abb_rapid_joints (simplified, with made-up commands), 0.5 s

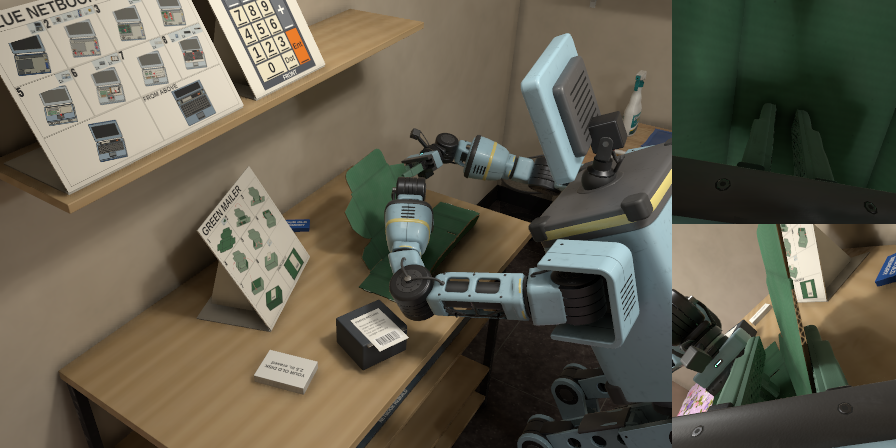R joints 98 24 -46 56 133 -65 -50, 695 -86 136, 13 99 -5, 88 -14 -46, 36. L joints 106 19 -65 87 72 -94 -27, 577 45 17, 9 -20 -98, -100 -3 -8, 16. Torso joints 296. Base. Camera -165 1331 1075, 51 -66 -55, -80 -60 -2
T_ROB_R: MoveAbsJ [97.7,23.9,-45.9,55.7,133.2,-64.9,-49.6], v10, fine, tool0;
T_ROB_R: g_MoveTo 36.1;
T_ROB_L: MoveAbsJ [105.6,18.8,-65.0,87.0,71.9,-94.5,-27.0], v10, fine, tool0;
T_ROB_L: g_MoveTo 16.4;
Set_torso [295.9];
Set_base [0.0,0.0,0.0];

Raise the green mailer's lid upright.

T_ROB_R: MoveAbsJ [98.6,26.5,-46.9,63.3,131.3,-70.3,-61.5], v100, fine, tool0;
T_ROB_R: g_MoveTo 23.2;
T_ROB_L: MoveAbsJ [104.7,18.8,-65.6,86.9,71.3,-93.6,-27.1], v20, fine, tool0;
T_ROB_L: g_MoveTo 16.8;
